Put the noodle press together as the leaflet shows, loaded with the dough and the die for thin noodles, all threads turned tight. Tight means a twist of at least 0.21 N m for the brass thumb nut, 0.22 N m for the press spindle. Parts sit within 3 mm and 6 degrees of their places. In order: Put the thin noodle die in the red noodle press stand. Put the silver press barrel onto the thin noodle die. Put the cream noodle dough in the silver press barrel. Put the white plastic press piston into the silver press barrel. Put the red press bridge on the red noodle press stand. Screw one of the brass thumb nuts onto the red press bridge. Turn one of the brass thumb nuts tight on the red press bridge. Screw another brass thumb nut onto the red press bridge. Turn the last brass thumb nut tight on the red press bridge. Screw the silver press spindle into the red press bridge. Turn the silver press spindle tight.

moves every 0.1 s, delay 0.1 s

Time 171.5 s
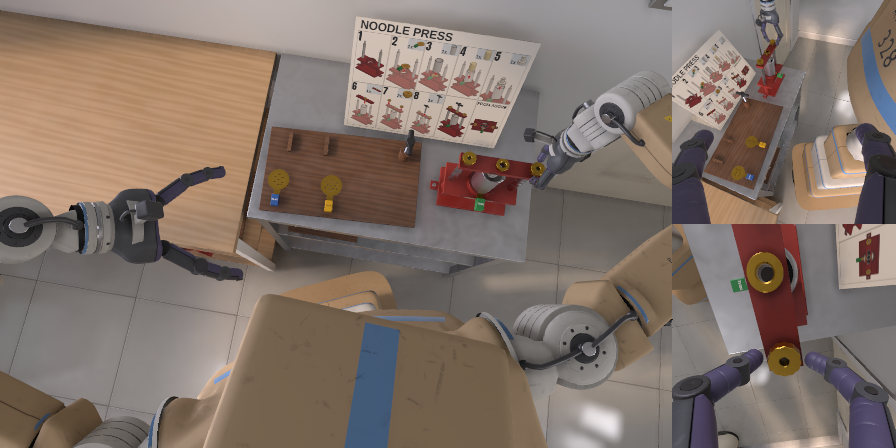C579 R613728322500600500538500592037t500473646i500527646e632640276 L464649275575564517521501402126t500575646i500426647e372628231

R499490498
R497481499501498500500t500498500i500502500e500491500 Le501500501
R487472503500490500500e495484507
R475468509500480500500e486478517
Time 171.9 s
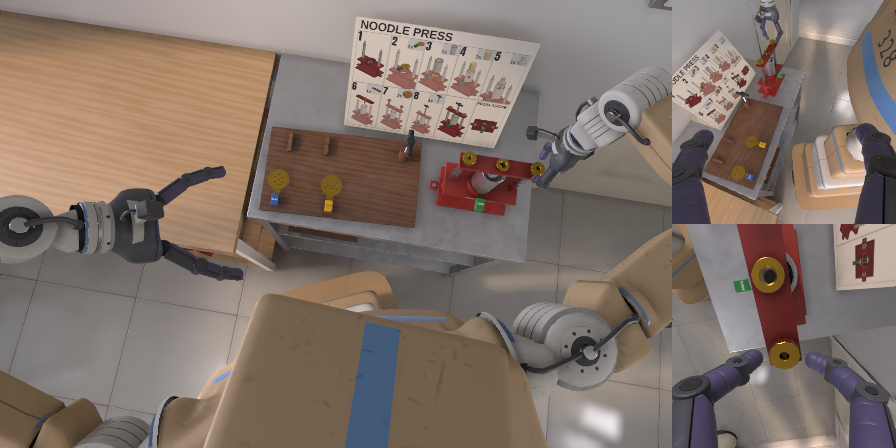C579 R611722322500600500533500594040t500471646i500528646e632637276 L464649275575565517521501402126t500575646i500426647e372628231

R462470514500470500500e477474526
R455475518500465500500e471473530
R451481520500463499500e464475533
R451488520500463500500
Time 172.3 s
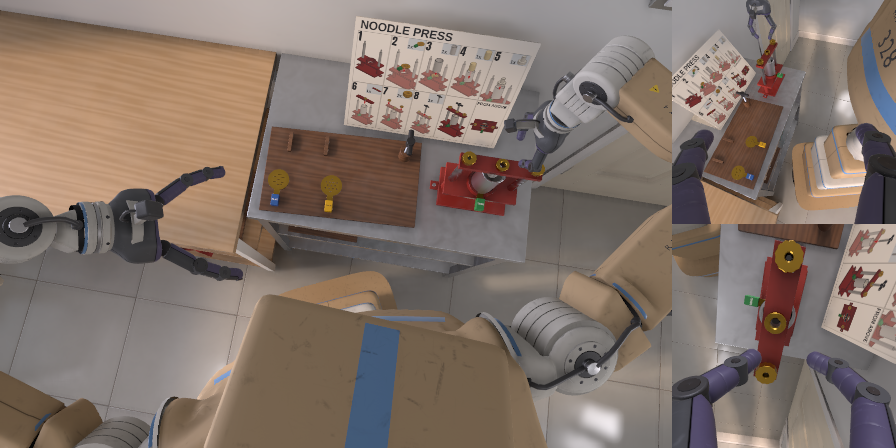C579 R594712330500600500487500599041t500471646i500529646e622626287 L464649276575564517521501402126t500575646i500426647e372627231

R451500519500464500500
R451512519500463500500
R455523518500463500500
R459530516500463501500
